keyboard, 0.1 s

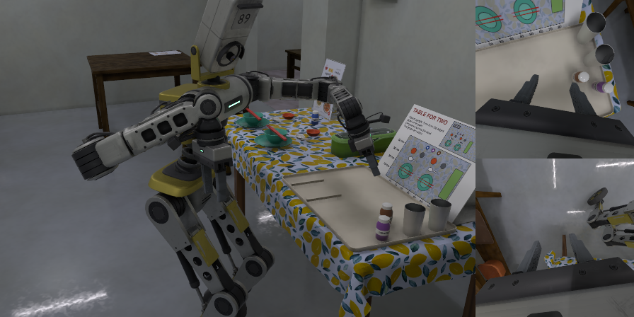R -58 468 950, 5 100 -8, -51 10 86, 56. L 427 558 1300, 43 90 -8, -20 1 -98, 62. Base. Camera 714, 0 37 93, 100 1 0

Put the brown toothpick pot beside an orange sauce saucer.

L> d4 s21 e4 l1
